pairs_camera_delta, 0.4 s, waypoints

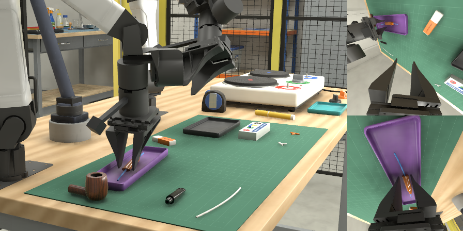R -90 92 1023, 0 92 39, -95 -12 27, 27. L 37 -68 1214, -8 86 -50, 48 48 74, 39. Camera 322, 1 -98 -21

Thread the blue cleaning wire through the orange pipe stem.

R: position x=-8 y=-46 z=-12 rotation rx=-0.2 ry=+0.1 rz=-0.3 grip=+15 | L: position x=+0 y=+0 z=+0 rotation rx=+0.0 ry=-0.1 rz=+0.1
